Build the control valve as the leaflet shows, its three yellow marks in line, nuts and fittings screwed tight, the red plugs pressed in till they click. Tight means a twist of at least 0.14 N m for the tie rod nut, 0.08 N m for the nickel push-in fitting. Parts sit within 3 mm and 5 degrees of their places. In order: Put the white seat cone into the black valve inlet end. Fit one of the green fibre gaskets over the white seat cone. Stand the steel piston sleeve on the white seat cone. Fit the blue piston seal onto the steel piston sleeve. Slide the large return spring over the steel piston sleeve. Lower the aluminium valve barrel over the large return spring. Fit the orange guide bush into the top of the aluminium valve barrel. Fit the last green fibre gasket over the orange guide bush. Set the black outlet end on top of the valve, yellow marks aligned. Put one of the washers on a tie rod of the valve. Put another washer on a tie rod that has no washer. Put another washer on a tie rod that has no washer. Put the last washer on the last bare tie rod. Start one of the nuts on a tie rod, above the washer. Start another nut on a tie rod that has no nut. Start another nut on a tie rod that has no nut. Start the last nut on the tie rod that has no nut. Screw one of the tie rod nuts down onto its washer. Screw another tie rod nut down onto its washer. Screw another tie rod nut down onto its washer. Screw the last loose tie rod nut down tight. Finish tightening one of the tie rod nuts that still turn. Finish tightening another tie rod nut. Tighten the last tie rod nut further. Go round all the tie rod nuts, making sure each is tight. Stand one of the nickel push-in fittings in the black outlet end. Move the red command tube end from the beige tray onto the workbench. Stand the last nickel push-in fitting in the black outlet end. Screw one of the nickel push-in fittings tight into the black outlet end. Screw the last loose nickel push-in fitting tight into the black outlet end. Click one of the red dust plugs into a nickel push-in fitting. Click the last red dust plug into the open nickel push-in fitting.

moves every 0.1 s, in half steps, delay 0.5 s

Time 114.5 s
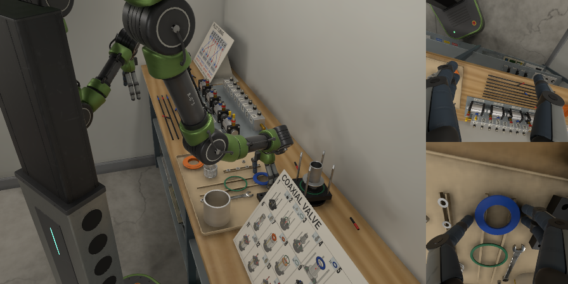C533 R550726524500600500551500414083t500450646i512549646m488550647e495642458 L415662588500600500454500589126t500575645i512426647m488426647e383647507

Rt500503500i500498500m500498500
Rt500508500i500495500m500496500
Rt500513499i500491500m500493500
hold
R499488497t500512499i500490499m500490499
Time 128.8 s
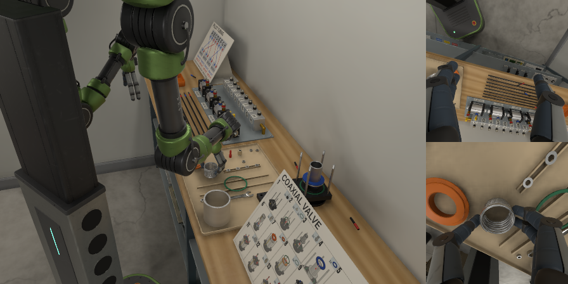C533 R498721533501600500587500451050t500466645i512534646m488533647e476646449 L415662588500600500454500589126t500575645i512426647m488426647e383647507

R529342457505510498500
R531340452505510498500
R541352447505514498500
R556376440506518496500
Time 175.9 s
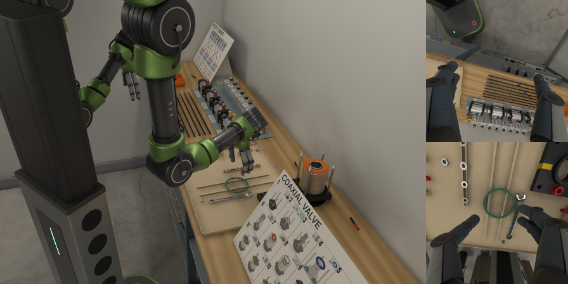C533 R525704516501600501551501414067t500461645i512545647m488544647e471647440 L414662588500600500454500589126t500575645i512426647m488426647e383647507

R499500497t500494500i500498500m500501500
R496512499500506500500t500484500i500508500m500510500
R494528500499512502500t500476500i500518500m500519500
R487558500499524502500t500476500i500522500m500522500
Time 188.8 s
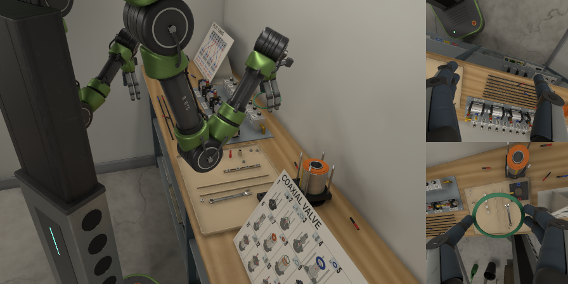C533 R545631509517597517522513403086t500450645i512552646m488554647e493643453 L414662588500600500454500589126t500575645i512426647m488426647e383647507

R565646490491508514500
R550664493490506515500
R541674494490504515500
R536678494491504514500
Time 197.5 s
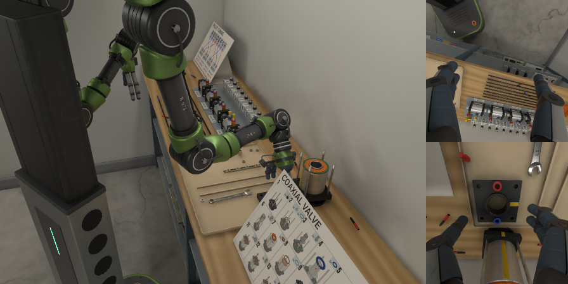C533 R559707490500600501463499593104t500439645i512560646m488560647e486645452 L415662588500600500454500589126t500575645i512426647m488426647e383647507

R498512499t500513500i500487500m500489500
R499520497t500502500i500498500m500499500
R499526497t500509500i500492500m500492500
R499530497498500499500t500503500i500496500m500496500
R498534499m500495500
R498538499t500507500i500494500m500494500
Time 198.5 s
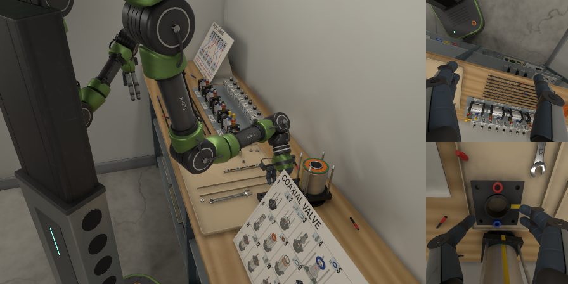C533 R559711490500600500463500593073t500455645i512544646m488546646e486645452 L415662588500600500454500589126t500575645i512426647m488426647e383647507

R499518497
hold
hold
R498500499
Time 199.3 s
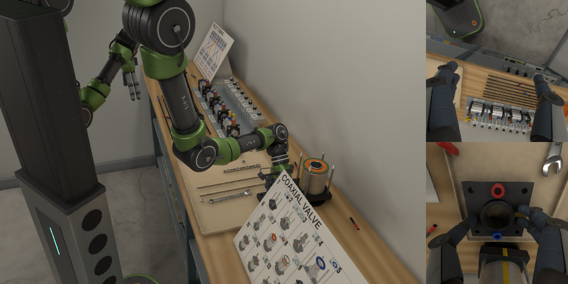C533 R559721490500600500463500593072t500455645i512544646m488544646e488644453 L415662588500600500454500589126t500575645i512426647m488426647e383647507

hold
hold
R499500497
hold
Rm500501500
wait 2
Rt500505500i500495500m500495500
hold
Rt500505500i500495500
Rt500505500i500495500m500495500
Rt500505500i500495500m500495500
Rt500505500i500495500m500495500
Rt500505500i500495500m500495500
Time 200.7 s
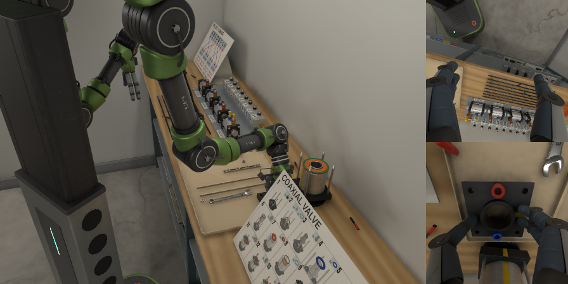C533 R559721490500600500463500593069t500457645i512543646m488543646e488644453 L415662588500600500454500589126t500575645i512426647m488426647e383647507

Rt500499500i500495500m500495500
Rt500499500i500500501m500495500
Rt500507499i500496500m500496500
Rt500520495i500487498m500488498
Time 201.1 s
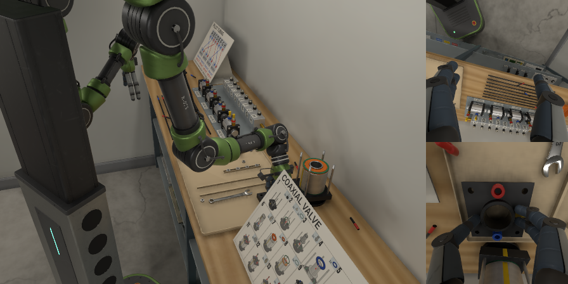C533 R559721490500600500463500593058t500463645i512538646m488538646e488644453 L415662588500600500454500589126t500575645i512426647m488426647e383647507

Rt500530490i500479495m500480495
R501490498500498500500t500531489i500476494m500477494
R500472500t500531490i500475494m500476494
R504436501501494498500t500530490
R509392505501490496500
R513350505503482492500
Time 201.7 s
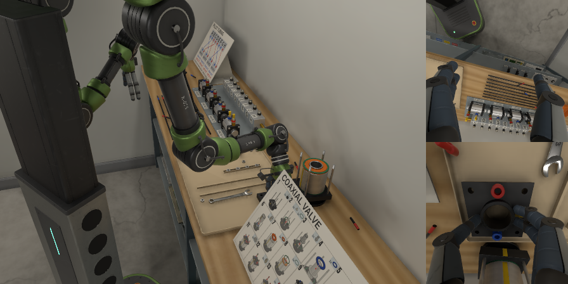C533 R559721490500600500463500593053t500465645i512535646m488535646e488644453 L415662588500600500454500589126t500575645i512426647m488426647e383647507

R515328506504478489500
R517316506506474485500
R517314506507474481500
R518314504508472479500
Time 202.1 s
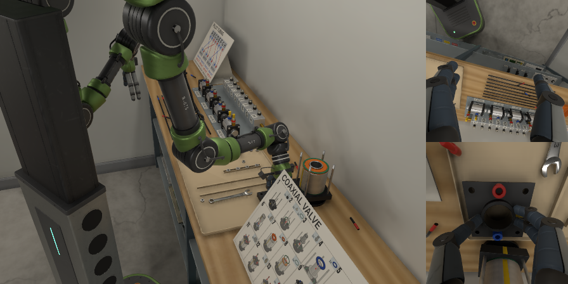C533 R560719490500600500462500592051t500467644i512535646m488535646e487644453 L415662588500600500454500589126t500575645i512426647m488426647e383647507

R517314506508472479500
R518314504505472481500
R519314507504472482500
R521320506501472485500
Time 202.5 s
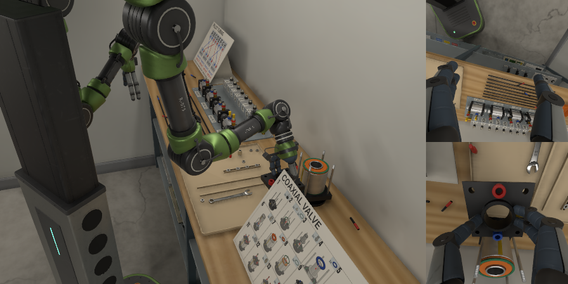C533 R562699491504600502454500589051t500467644i512535646m488535646e484645451 L415662588500600500454500589126t500575645i512426647m488426647e383647507

R524328509499468487500
R532356512495458490500
R543392516490444492500
R556434521484430496500
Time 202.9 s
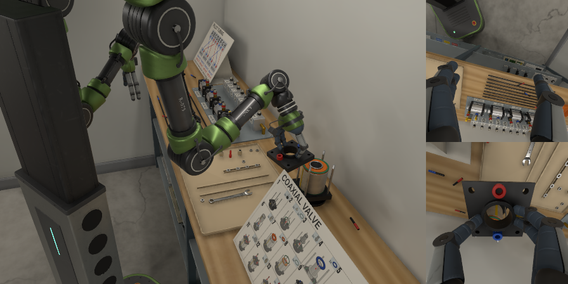C533 R566667492514599508440503580051t500467644i512535646m488535646e485645451 L415662588500600500454500589126t500575645i512426647m488426647e383647507

R566472522480420503500
R569516526478418507500
R566560522478422513500
R560602522482428515500
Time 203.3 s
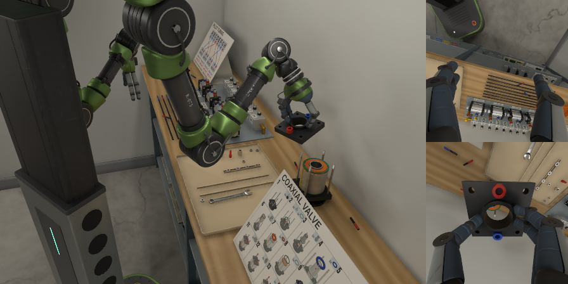C533 R570641494520597511427507568051t500467644i512535646m488535646e493642458 L415662588500600500454500589126t500575645i512426647m488426647e383647507

R554632520483434517500
R546650519488440515500
R541654517491446512500
R530642511497456508500
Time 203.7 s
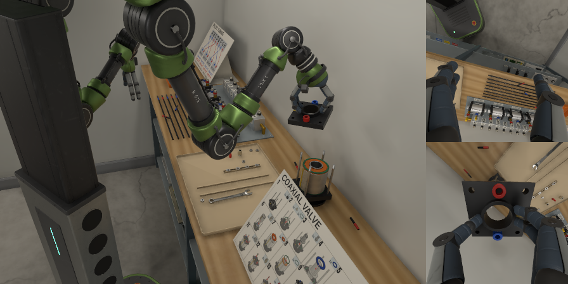C533 R579634498515599508407511534051t500467644i512535646m488535646e502639461 L415662588500600500454500589126t500575645i512426647m488426647e383647507

R519618507499470504500
R509586503501482503500
R502556501
R498530499
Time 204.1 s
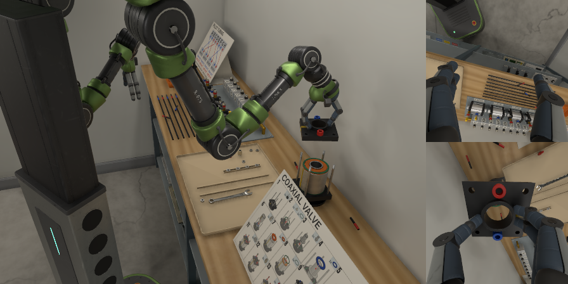C533 R589652501504600501400504497051t500467644i512535646m488535646e504638460 L415662588500600500454500589126t500575645i512426647m488426647e383647507

Rt500529491m500475494
hold
hold
hold
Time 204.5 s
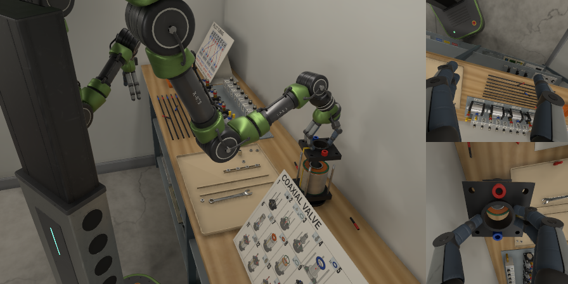C533 R593672503500600499403500477051t500467644i512535646m488535646e503639458 L415662588500600500454500589126t500575645i512426647m488426647e383647507

hold
hold
hold
hold
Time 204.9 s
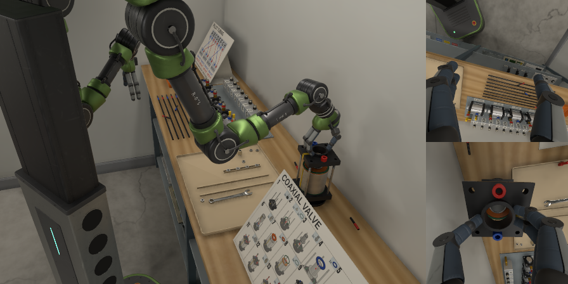C533 R593677503500600500403500476051t500467644i512535646m488535646e502639457 L415662588500600500454500589126t500575645i512426647m488426647e383647507

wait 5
R496492500
hold
hold
hold
hold
R498494499499498502500
R498494499499496502500
R498496499
R498498499
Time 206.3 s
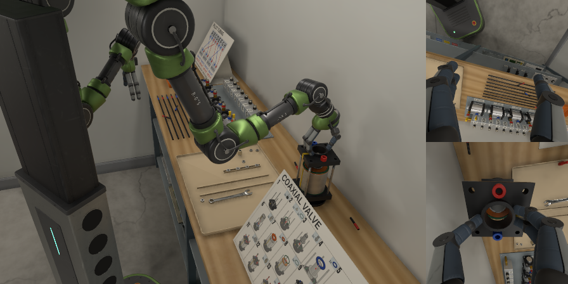C533 R593677503500600500403500476051t500467644i512535646m488534646e502640457 L415662588500600500454500589126t500575645i512426647m488426647e383647507

R496502499
R496504499
R496508499
R496508499
R496508499
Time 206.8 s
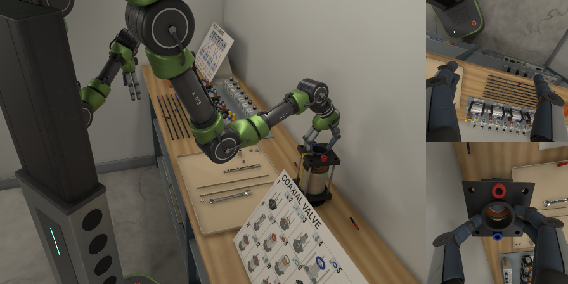C533 R593677503499600500403499474051t500467644i512535646m488534646e503639457 L415662588500600500454500589126t500575645i512426647m488426647e383647507

R496510499
R498510499
R498510499
R498508499
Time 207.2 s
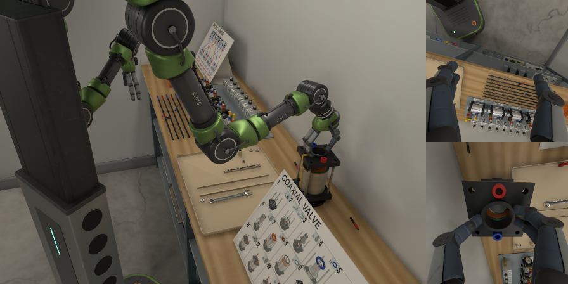C533 R593678503499600500403499474051t500467644i512535646m488534646e502639457 L415662588500600500454500589126t500575645i512426647m488426647e383647507

R496508499
R496508499
R496510499
R496510499
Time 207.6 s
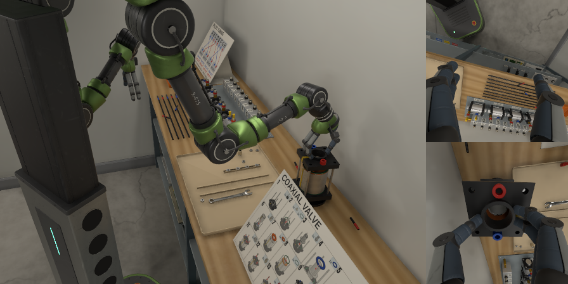C533 R593681503499600500403499474051t500467644i512535646m488534646e502640457 L415662588500600500454500589126t500575645i512426647m488426647e383647507

R496508499
R496508499
R498506499
hold
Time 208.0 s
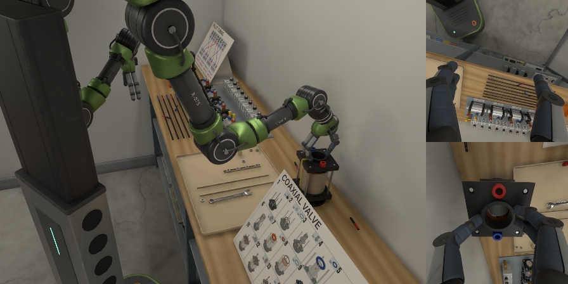C533 R593683503499600500403499474051t500467644i512535646m488534646e502640457 L415662588500600500454500589126t500575645i512426647m488426647e383647507

hold
hold
hold
R496498499t500520495i500479496m500480496
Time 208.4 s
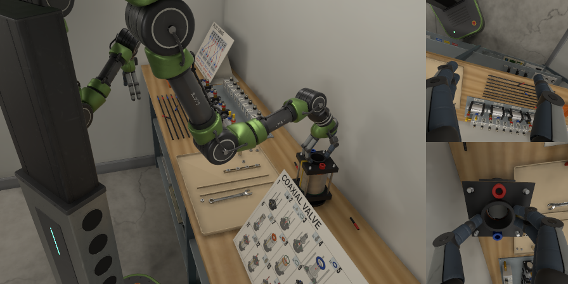C533 R593685503499600500403499474051t500467644i512535646m488534646e501640457 L415662588500600500454500589126t500575645i512426647m488426647e383647507

Rt500506502i500492501m500492501
Rt500486506i500512504m500512504
Rt500465503i500532502m500533502
Rt500465499i500535499m500535499
Ri500528496m500528496
Rt500485495
Rt500492498
